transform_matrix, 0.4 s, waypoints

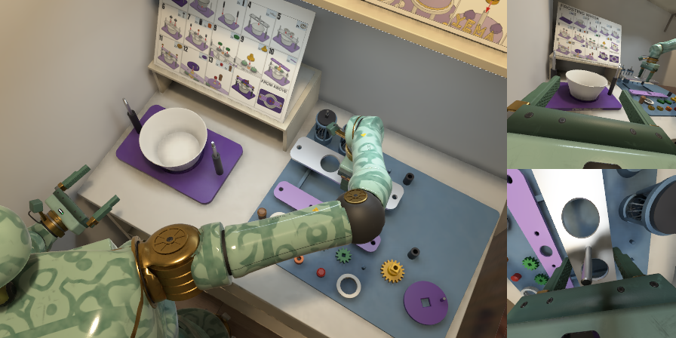R 249 -690 914, -1 -2 -100, 64 -77 1, 75. L 391 -64 979, 48 -88 4, -88 -48 -1, 110. Base. Camera -190 -333 2025, 43 -9 -90, -29 -96 -4
right matrix: 0.766 0.643 -0.006 0.249 0.643 -0.765 -0.016 -0.690 -0.015 0.008 -1.000 0.914; gripper: 0.075
left matrix: -0.028 -0.877 0.479 0.391 0.033 -0.480 -0.877 -0.064 0.999 -0.009 0.042 0.979; gripper: 0.110
base: 0.000 0.000 0.000

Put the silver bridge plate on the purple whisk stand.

right matrix: 0.760 0.650 0.000 0.262 0.650 -0.760 -0.006 -0.651 -0.004 0.004 -1.000 1.009; gripper: 0.065
left matrix: -0.027 -0.877 0.480 0.391 0.033 -0.480 -0.877 -0.064 0.999 -0.008 0.042 0.979
